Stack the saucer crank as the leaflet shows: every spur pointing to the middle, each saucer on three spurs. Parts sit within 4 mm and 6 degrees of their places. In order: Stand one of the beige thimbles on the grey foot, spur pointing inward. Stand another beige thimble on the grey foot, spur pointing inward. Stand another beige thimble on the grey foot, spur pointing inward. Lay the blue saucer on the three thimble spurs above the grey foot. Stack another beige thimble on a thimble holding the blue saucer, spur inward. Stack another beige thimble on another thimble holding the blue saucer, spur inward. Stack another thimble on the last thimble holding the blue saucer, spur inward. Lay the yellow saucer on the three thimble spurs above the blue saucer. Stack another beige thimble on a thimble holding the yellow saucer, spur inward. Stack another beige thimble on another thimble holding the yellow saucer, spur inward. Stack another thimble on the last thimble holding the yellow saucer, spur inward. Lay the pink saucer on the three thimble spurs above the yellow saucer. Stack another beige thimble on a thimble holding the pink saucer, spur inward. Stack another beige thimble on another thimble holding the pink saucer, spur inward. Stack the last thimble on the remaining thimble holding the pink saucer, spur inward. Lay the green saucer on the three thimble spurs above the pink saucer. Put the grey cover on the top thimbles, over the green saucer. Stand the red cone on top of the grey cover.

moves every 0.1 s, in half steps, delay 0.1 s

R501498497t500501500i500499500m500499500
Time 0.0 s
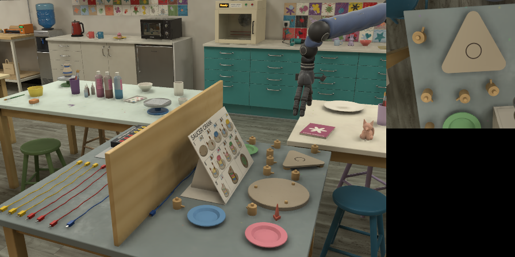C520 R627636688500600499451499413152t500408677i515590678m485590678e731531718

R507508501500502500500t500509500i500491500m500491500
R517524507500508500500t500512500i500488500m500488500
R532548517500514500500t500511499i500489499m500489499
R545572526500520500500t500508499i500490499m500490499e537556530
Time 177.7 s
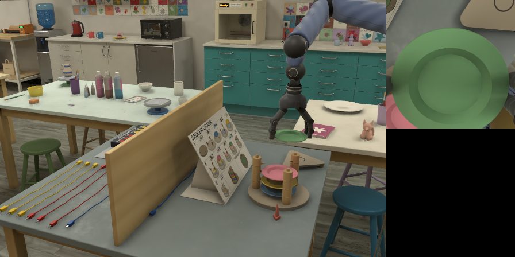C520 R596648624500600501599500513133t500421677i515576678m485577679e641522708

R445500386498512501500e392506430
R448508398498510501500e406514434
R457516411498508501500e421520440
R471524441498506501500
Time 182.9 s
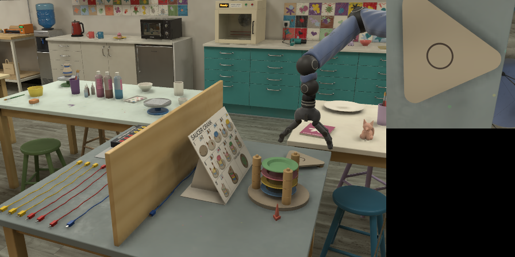C520 R627676667500600499593499463152t500390664i515608666m485609666e700542728

R507522506
hold
hold
hold
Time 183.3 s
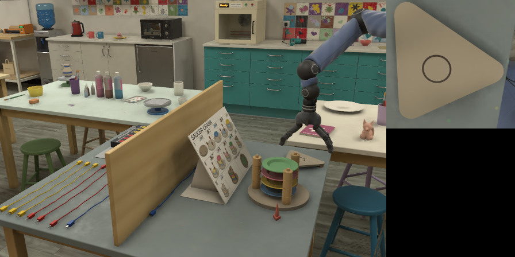C520 R627679668500600500592500462152t500390664i515608666m485609666e701543728

hold
R501530502t500504503i500498502m500496503
R500560504t500505504i500497503m500495504
R501564504i500497503
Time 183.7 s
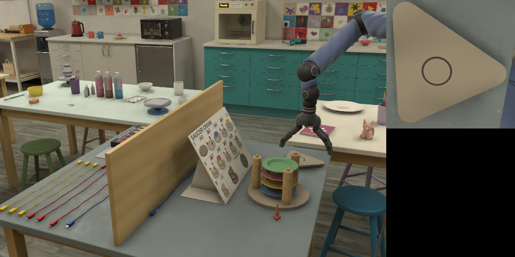C520 R628685669500600500592500462152t500393667i515607667m485606668e699546728

R501550502t500504503i500496503m500495503e509542501
R502534499t500505504i500495504m500495504
R504524499t500505503i500495503
R501512497t500506504i500495504m500496503
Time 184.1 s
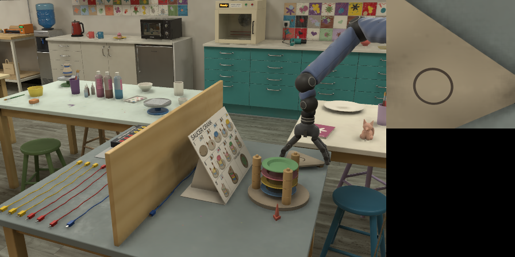C520 R627694670500600501592500462152t500398671i515602671m485601672e699552727

R501506497498500501500t500506503i500495503m500494503
Ri500495503m500494504
R501500497500500500500t500499499i500494503m500495503
R501498497t500498499i500495503m500499500
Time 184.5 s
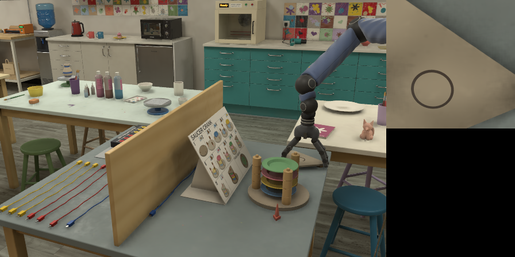C520 R628696669500600500592500462152t500402673i515597674m485596675e699553727

Rt500502501i500499501m500497501
Rt500508504i500494502m500493503
Rt500514506i500489504m500488505
Rt500513506i500488505m500487505
Rt500514506i500488505m500487505
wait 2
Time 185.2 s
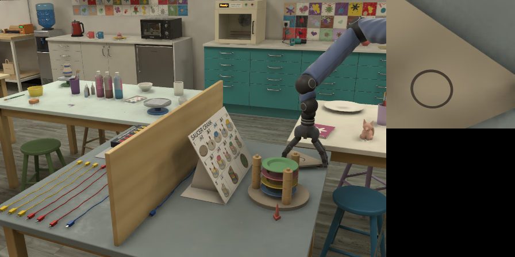C520 R628695669500600500592500462152t500403674i515595675m485594676e699553727

R499480498
R498456494
R488426481500504500500
R477404464500510500500
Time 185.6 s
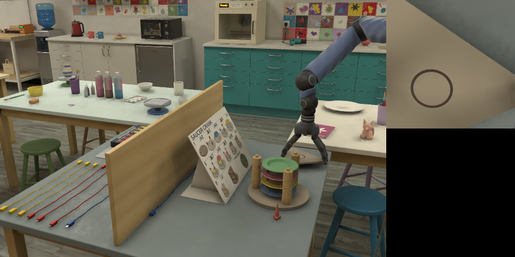C520 R626687668500600500592500461152t500403674i515595676m485594676e700550728

R461400444502516499500e450460498
R451406429502520499500e419458490
R443416419501524497500
R439424414499526498500
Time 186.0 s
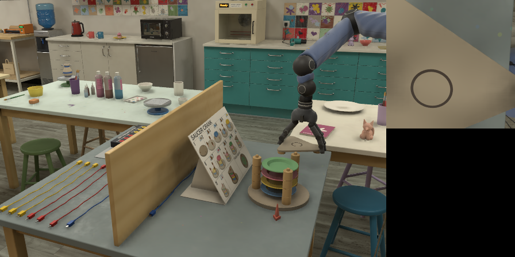C520 R617668655500600500585500448152t500403674i515595676m485593676e685542726

R436428411500526500500e394464475
R437436409500526500500e388462466
R436440407500528500500e385466457
R434442406500528500500e389466453
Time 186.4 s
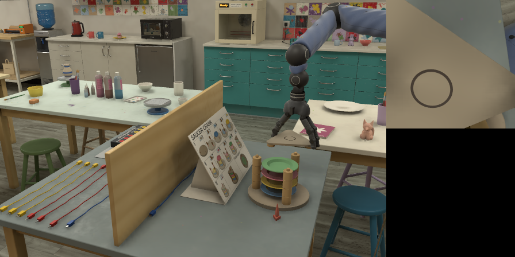C520 R602655636500600500573500431152t500403674i515595676m485593676e659534718

R433442406500528500500e395466451
R434446406500528500500e400470446
R433448404500530500500e402472441
R433454404500530500500e403476432
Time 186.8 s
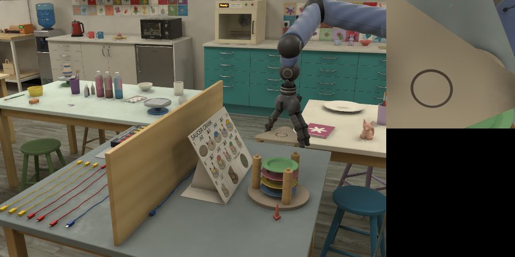C520 R588644616501600500556500417152t500403674i515595676m485593676e635526705

R430460403501532502500e408464428
R433470404501532502500e409442415
R438480410498534501500t500513505i500487505e422426410
R446490420498534501500e435452420
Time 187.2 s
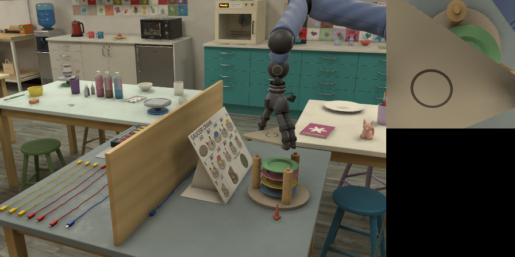C520 R574638598501600501537500407152t500403674i515595676m485593676e619519691

R461502444501532502500e455490451
R480508469499528503500e476516477
R493522488499518503500e490524497
R499530496499508503500e494526500
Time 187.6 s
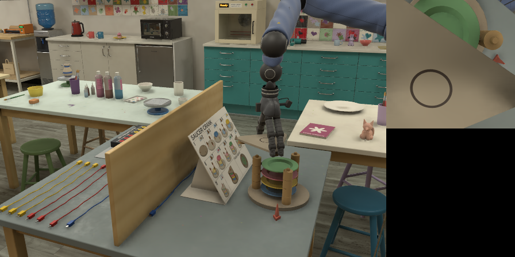C520 R567641588500600500514500401152t500402673i515594676m485593677e607514678

R501522497500502500500e497520503
R501506497
hold
hold
